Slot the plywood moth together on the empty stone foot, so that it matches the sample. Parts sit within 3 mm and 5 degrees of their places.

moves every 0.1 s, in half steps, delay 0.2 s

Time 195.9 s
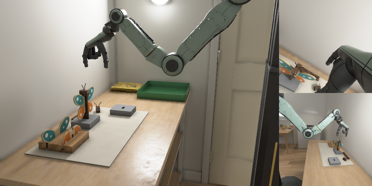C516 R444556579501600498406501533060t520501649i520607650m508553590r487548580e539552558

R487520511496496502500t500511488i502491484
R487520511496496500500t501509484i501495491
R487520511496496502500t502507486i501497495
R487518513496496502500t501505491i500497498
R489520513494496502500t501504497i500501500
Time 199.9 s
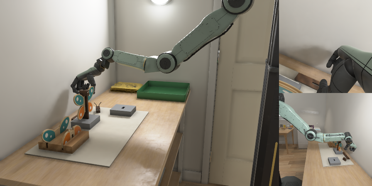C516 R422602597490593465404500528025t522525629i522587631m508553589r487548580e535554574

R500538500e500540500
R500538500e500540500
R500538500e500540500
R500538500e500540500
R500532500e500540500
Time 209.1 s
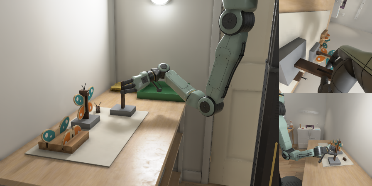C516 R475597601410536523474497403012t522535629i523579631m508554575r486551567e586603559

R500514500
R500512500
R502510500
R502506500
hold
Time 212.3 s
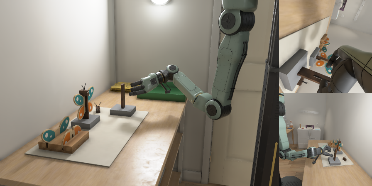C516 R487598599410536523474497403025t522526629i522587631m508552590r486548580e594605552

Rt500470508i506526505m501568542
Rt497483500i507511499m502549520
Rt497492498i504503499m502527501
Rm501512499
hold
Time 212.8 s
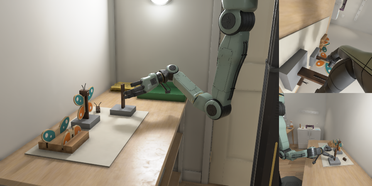C516 R487598599410536523474497403109t522490649i528623650m507614651r486548580e594605553

Rt500499500 B499500501
B497500505
B494500511
B491500517
B488500522
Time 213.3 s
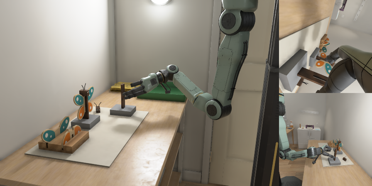C516 R487598598410536523475497403115t520487647i530621650m508626650r486548580e594605552

R502500498 B485500527
B482499533
B479499539
R500498498 B476499542
B474499546
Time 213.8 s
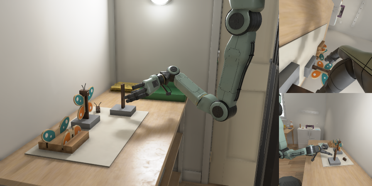C516 R488598582408536514484497401115t520487647i530621650m508626650r486548580e600605547

B472499550
B470498554
B467498558
R502500498 B466498560
B465498562
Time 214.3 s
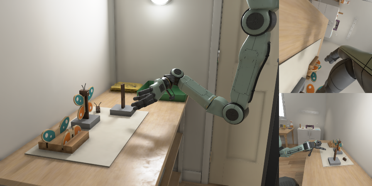C516 R496598552407536496503497400115t520487647i530621650m508626650r486548580e612605539

R500500500 B464498565
B463498566
B462497567
B462497568
B462497566
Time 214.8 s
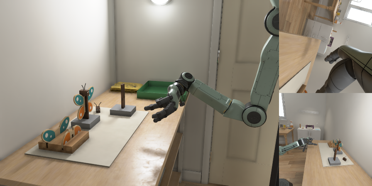C516 R515598516411536474527497404115t520487647i530621650m508626650r486548580e631605531

B463497565
B463497565
B464498563
B465498561
B466498560
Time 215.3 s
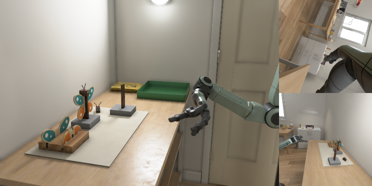C516 R544598483421536451551497414115t520487647i530621650m508626650r486548580e652605529

B468498558
B470498554
B472498550
B474498545
B477498540
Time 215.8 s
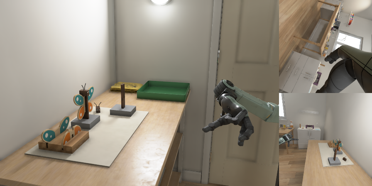C516 R576598463434536434570497428115t520487647i530621650m508626650r486548580e670605532

R498500502 B480499535
B482499531
B485499528
B488499522
B491499516
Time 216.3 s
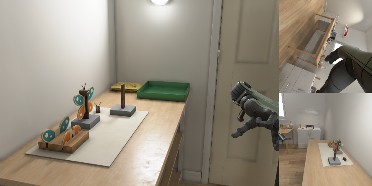C516 R599598454445536425580497440115t520487647i530621650m508626650r486548580e682605536

R498500500 B495499511
B498499506
B502499502
B509499499
B516499496
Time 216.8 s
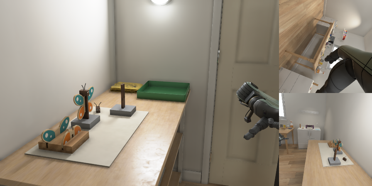C516 R607598451449536422583497444115t520487647i530621650m508626650r486548580e686605538

B523499495
B529499493
B535499492
B541499489
B546500487
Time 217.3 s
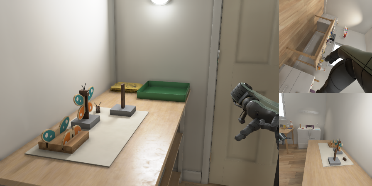C516 R597598448446536424581497441115t520487647i530621650m508626650r486548580e678605531

B550500484
B554499480
R498500500 B558499478
B560500478
R498502500 B561500477
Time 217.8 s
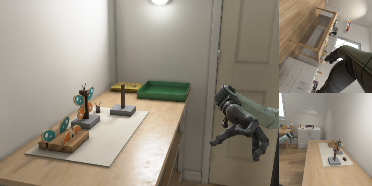C516 R571598438440536428576497435115t520487647i530621650m508626650r486548580e658605514

B562499474
B562499473
B561499474
B559499475
B557499475
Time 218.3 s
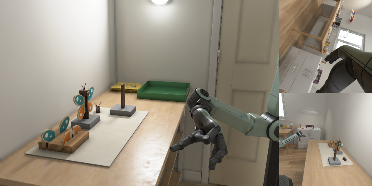C516 R536598427434536435569497428115t520487647i530621650m508626650r486548580e631605495

B554499476
B550500478
B545500480
B540500481
B534500483
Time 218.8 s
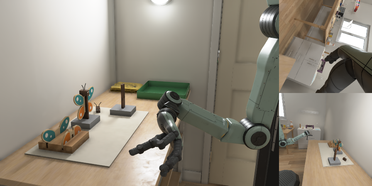C516 R503598421428536441562497422115t520487647i530621650m508626650r486548580e604605480

R502498500 B528500486
B521500490
B514500493
B508500496
hold
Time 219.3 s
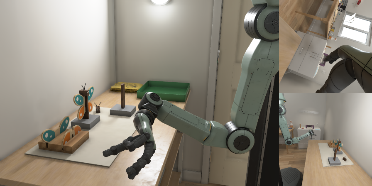C516 R484598419425536445558497419115t520487647i530621650m508626650r486548580e588605472

hold
hold
R489500513500510498500t500505501i500499499m500496500
R477502527498520496500t500509501i500495499m500493500
R474502533498524496500t500511501i500493499m500490500
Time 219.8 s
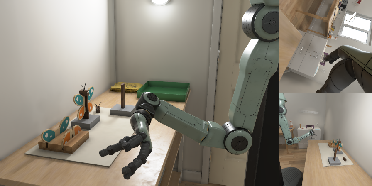C516 R482598419424536445557497418115t520487647i530621650m508626650r486548580e586605471

R474500535498528496500t500510500i500493498m500490500
R474500533500530496500i500493499m500490500
R474500531500530496500t500504498i500492500m500490500
R471498529498530498500t499503498i501491500m500489500
R473498529498530498500t499506500i501490500m500489500
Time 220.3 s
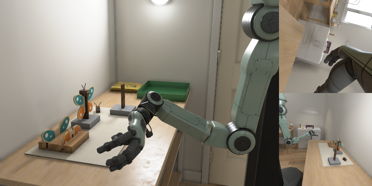C516 R475599429415539464536493407090t520502650i530610650m508612650r486548580e590605472

R475498527498530496500t500509500i500489500m500489500
R475498525498530496500t500510500i500489500m500490500
R473500525500530496500t500511500i500489500m500490500
R473500527500530496500t500511500i500490500m500489500
R473498527498530496500t500511500i500490500m500489500
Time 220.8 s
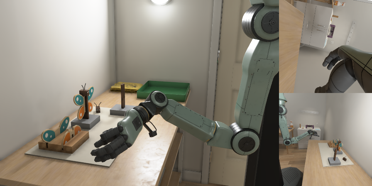C516 R467598438410542488508490401063t519512649i531594650m508594650r486548580e593605471

R473496527498530496500t500510500i500490500m500489500
R473496525498530496500t500510500i500495500m500495500
R473498525498530496500t500510500i500496500m500496500
R473498525500530496500t500504499i499497499m500497499r500500499
R473498525500530496500t500499500i500499500m500499500r500500501
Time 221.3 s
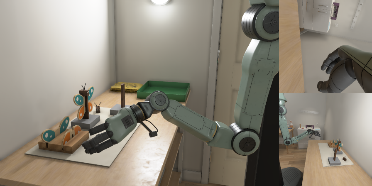C516 R459598447412546513479489403031t519528649i531578650m508578650r486548580e592605471

R473498525500530496500t500501500r500500501
R473498525498530496500t500503500m500499500r501500500
R473498525498530496500t501513497i499495499m500494498r500500497
R473500525500530496500t500502500i500499500m500501500r500500499
R473498525500530496500t500503500i500498500m500499500
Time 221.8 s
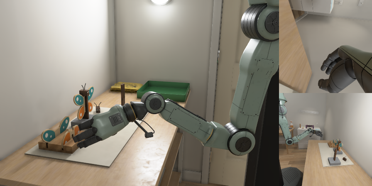C516 R452598455422550537452489413024t520533648i531577650m508576650r487548580e587605470

R473500525498530496500t499496502i500503501m500503501r500500502
R471500525498530496500r500500501
R471500525500528494500i500502500
R471500525500528496500t500499500
R473500527498530496500
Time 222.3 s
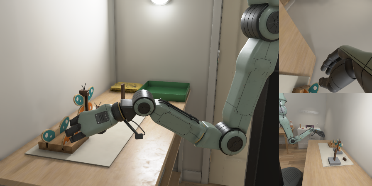C516 R445598464437554557429490431020t519537649i530576650m508576649r487548580e577603467

R473500527498530496500
R471500527500530496500
R471502527500530494500
R473502527498528494500
R473504527498528496500
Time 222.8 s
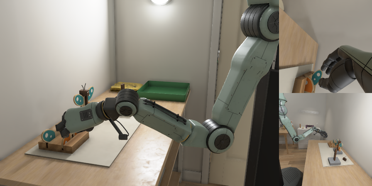C516 R438598472458557571412493454022t519536649i531577650m508576650r487548580e564599464

R473504527498530496500
R473504529500530496500
R473506529500528496500
R475510529498528494500
R476510531498530494500
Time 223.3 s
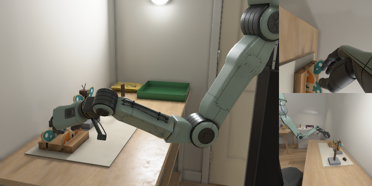C516 R432599480480560578402496478022t519536649i531577650m508576650r487548580e550592461

R478512531498530496500
R481516529498528496500
R487520525498524496500
R491520520500518498500
R497514514500510500500
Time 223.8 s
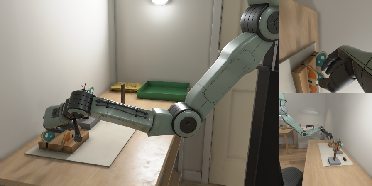C516 R426603490508561579401501510022t519536649i531577650m508576650r487548580e535581459

R500508506498504500500
hold
R500500500500500500500
hold
hold
